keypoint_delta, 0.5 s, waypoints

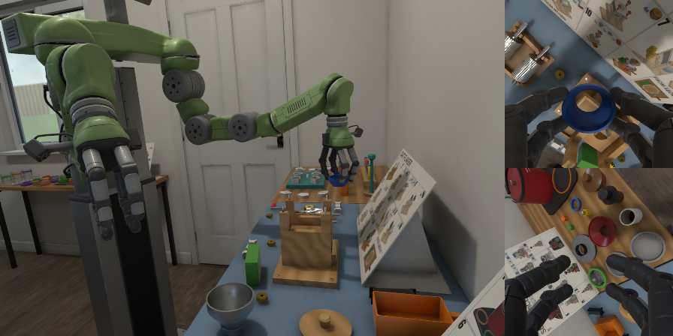R -184 141 386, 31 81 -50, -42 59 69, 38, tips 18 -27 147, 18 27 146, -18 27 146, -18 -27 146. L 239 244 904, 1 100 0, 39 -1 -92, 43, tips 19 29 146, 18 -30 146, -18 -30 146, -18 30 146. Base. Camera 466, -2 21 98, 100 8 0

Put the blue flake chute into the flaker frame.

R500500499502498497498503504i500500500m500500500r500500500 L411494428517501538481500466t500484495i501524493m501524493r501476493 B500500500
